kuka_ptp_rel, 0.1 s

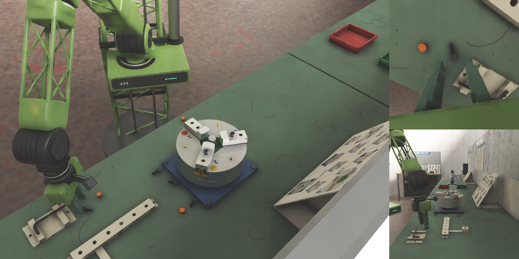R joints 17 38 98 11 45 -100, 849 -208 26, 3 14 -99, 96 -27 0, 32. Torso joints 567. Base. Camera 1393 -28 838, -68 16 -72, 20 98 2

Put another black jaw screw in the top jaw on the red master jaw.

PTP_REL {A1 -0.03, A2 0.37, A3 0.12, A4 0.08, A5 -0.51, A6 -0.10}
GRIP(21.4)
